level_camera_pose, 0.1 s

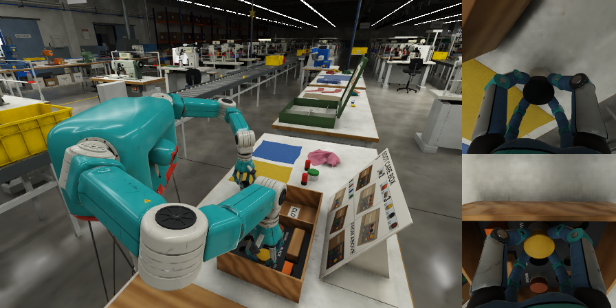R 90 547 480, 0 100 0, -33 0 94, 39, tips 0 -25 123, 25 0 123, 0 27 123, -26 0 123. L 56 574 891, 1 100 1, -44 1 -90, 39, tips 0 26 123, 26 0 123, 0 -27 122, -26 0 123. Base. Camera 616, 0 43 90, 100 1 0
R522637370500600500467500594039t500500500i500500500m500500500r500500500 L514643473501600501456501410039t500500500i500500500m500500500r500500500 B500500500

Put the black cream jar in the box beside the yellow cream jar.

R522637370500600500467500594024t500512495i484503494m499482493r517503493 L514642473501600501456501410024t500489496i484500494m500516494r516500494
